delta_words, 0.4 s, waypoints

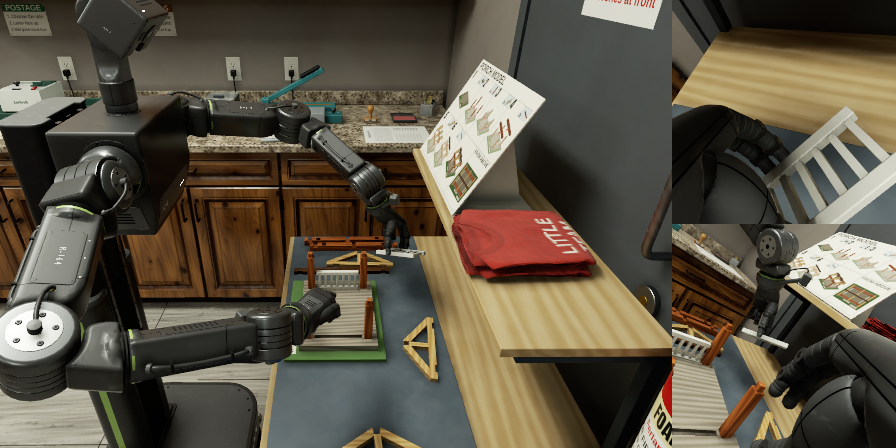R -30 589 672, 16 87 46, 52 -47 71, 32, tips 13 16 105, 20 60 106, 5 61 105, -8 34 56, -18 33 50. L 159 647 1001, 4 90 -44, -68 -30 -67, 55, tips 13 -4 106, 17 -73 105, 1 -72 105, -8 -34 55, -18 -33 50. Base. Camera 812, 0 50 87, 100 0 0

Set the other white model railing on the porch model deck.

R right 15 up 29 away 68 tipnear 11 ccw 5 tipright 25 close 4t500503500i500499500m500499500r500500499l500501501 L left 42 up 52 near 77 tipnear 27 ccw 3 tipright 1 close 15t500486500i500504500m500508499r500500500l500500500 B500500500
